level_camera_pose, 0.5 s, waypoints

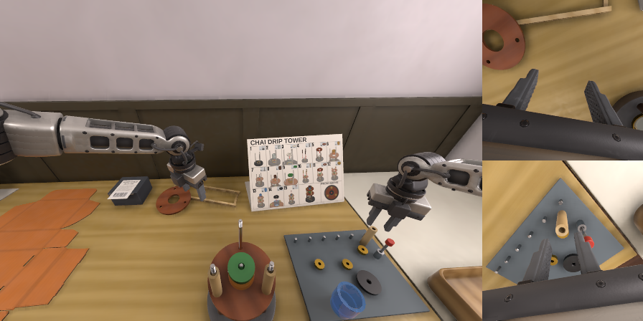R 414 422 302, 0 100 -1, 88 0 -48, 33. L -159 386 399, 3 99 14, 84 5 -54, 67. Base. Camera 549, 0 54 84, 100 0 0
R603605325500600499588500452033 L460597350503599514584505446067 B500500500

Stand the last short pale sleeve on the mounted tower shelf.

R605608326500600500588499453033
